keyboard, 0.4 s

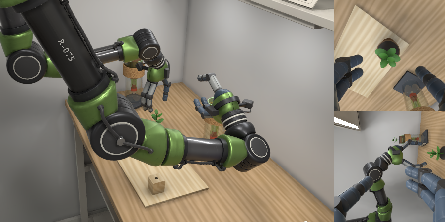R 117 430 910, -42 5 90, 7 100 -2, 50, tips 0 -34 145, 12 33 147, -12 33 147. L -4 587 1131, 0 100 0, 57 0 82, 82, tips 0 50 145, 12 -49 146, -12 -49 146. Camera 778, 3 48 88, 100 -5 0

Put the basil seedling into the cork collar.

R> x1 L> d1 f60 s1
